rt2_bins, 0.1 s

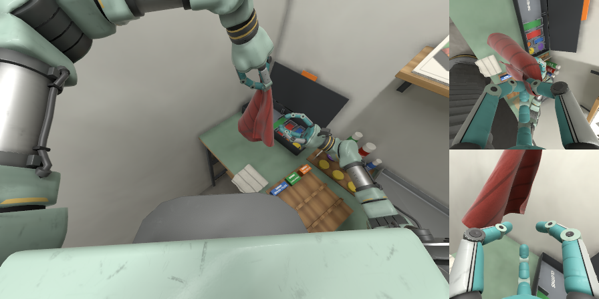R 504 -263 1034, 48 87 13, 88 -47 -8, 47, tips 0 -31 147, 27 16 147, -27 16 146. L 484 -132 1229, 16 -44 -88, 73 -55 40, 0, tips 0 10 144, 3 -4 142, -7 -4 143. Base. Head -3 56. Camera 97 -7 1492, 55 -3 -83, -5 -100 0

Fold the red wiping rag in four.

0 128 130 128 136 137 131 170 128 128 128 128 128 128 128 128 128 128 128 128 128 128 128 220 128 128 128 128 128 128 128 128 128 128 128 128 128 128
